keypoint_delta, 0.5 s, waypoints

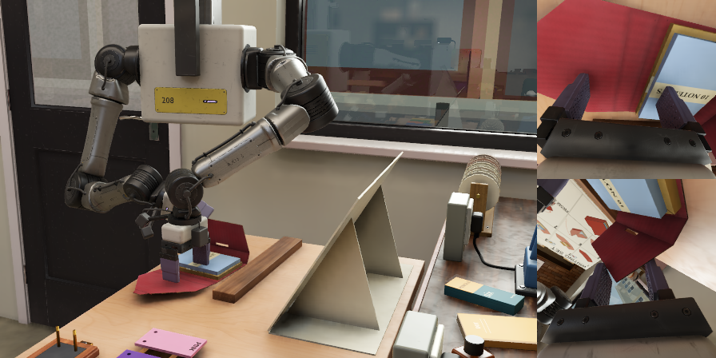R -149 428 1335, 87 43 -24, -22 77 60, 48. L -170 481 1170, 1 100 1, 49 -2 87, 94. Base. Camera 1331, 0 24 97, 100 -1 0

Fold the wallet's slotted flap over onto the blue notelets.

R499520496491514490508488508 L502506504496502496498498495 B500500500
